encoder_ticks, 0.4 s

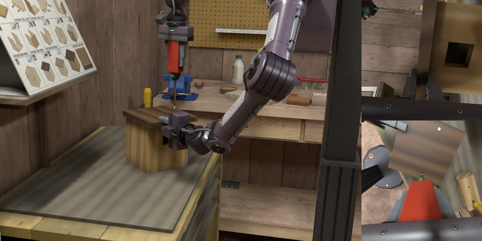R joints 118 12 -116 102 -66 23 -76, 441 -14 359, 0 0 -100, 96 -28 0, 42. L joints 3 53 -64 94 33 28 -47, 442 130 185, 74 -68 0, 0 -1 -100, 15. Torso joints 924. Base. Camera 18 1569 595, 24 -94 -26, -97 -25 2
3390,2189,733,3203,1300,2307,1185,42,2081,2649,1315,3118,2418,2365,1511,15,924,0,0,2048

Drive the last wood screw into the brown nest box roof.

3377,2188,724,3203,1308,2294,1189,32,2080,2647,1316,3117,2421,2370,1514,0,923,0,0,2048
